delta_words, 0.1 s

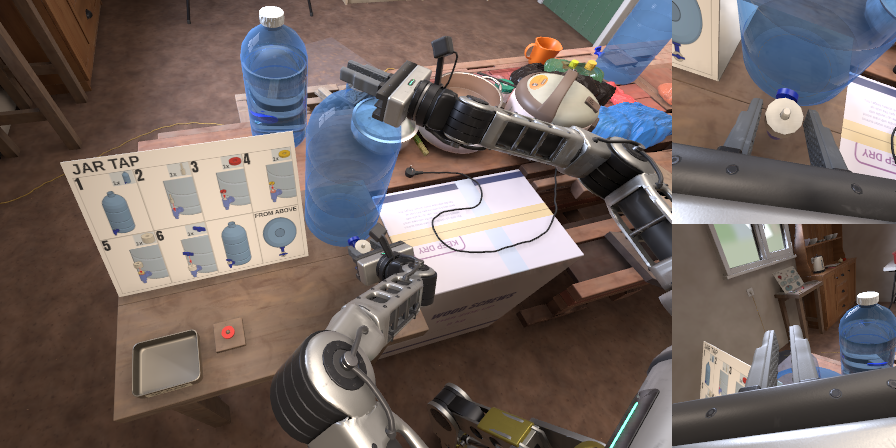R 53 344 546, -85 1 52, 52 0 85, 14. L 115 669 396, -31 64 70, 92 0 40, 44. Base. Camera 759, 7 82 56, 100 -8 0

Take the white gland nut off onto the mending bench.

R left 3 down 19 away 3 tipright 1 open 1 L left 1 down 3 away 2 tipnear 1 cw 7 B500500500
